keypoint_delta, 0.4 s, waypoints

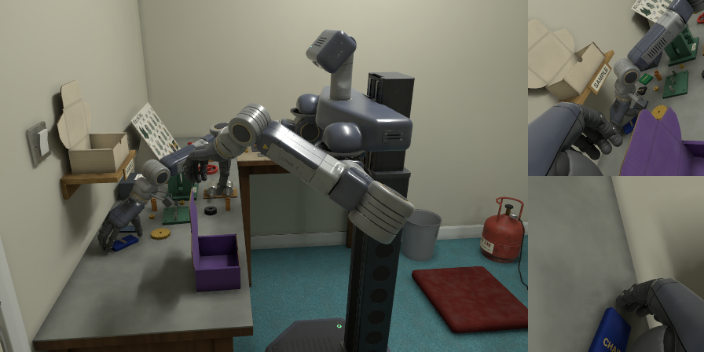R -441 646 1125, -21 96 17, -63 0 -78, 96, tips 15 -12 123, 21 105 124, 4 106 126, -12 107 121, -27 103 103. L -130 369 915, -16 97 17, 69 24 -69, 50, tips 15 -14 124, 21 -79 125, 4 -79 125, -12 -80 122, -28 -81 109. Base. Camera 1466, 0 36 93, 100 0 0

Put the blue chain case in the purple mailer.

R500502500t500501501i500497501m500498500r500498500l500499501 L503500497498499503503501496t500500500i500500500m500500500r500500499l500500500 B500500500
